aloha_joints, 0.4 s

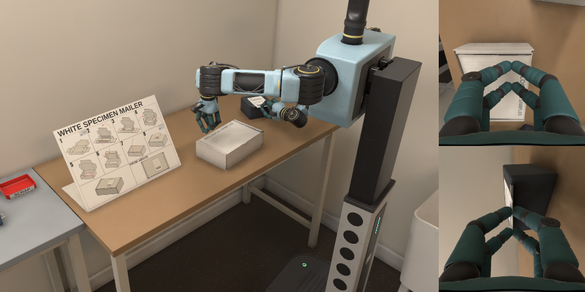R joints 57 39 -122 94 -28 -90 -42, 510 -268 79, 93 -33 -17, -15 9 -98, 0, tips 18 -6 132, 19 8 132, -19 7 131, -19 -6 131. L joints 89 30 -110 82 91 -69 -131, 521 142 141, 0 1 -100, 100 -5 0, 0, tips 19 6 130, 19 -7 130, -19 -6 130, -19 7 130. Torso joints 848. Base. Camera -428 1284 991, 52 -67 -53, -78 -62 1
[1.547, 0.516, -1.925, 1.429, 1.596, -1.208, -2.279, 0.00, 0.019, 0.006, 0.130, 0.019, -0.007, 0.130, -0.019, -0.006, 0.130, -0.019, 0.007, 0.130, 0.987, 0.684, -2.135, 1.636, -0.489, -1.576, -0.730, 0.00, 0.018, -0.006, 0.132, 0.019, 0.008, 0.132, -0.019, 0.007, 0.131, -0.019, -0.006, 0.131, 0.848, 0.000, 0.000, 0.000]

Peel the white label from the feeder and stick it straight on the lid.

[1.547, 0.516, -1.925, 1.428, 1.596, -1.208, -2.279, 0.00, 0.019, 0.004, 0.130, 0.019, -0.003, 0.129, -0.019, -0.003, 0.129, -0.019, 0.003, 0.129, 0.987, 0.683, -2.135, 1.634, -0.489, -1.574, -0.730, 0.00, 0.018, 0.010, 0.122, 0.019, -0.017, 0.116, -0.019, -0.014, 0.118, -0.019, 0.014, 0.118, 0.848, 0.000, 0.000, 0.000]
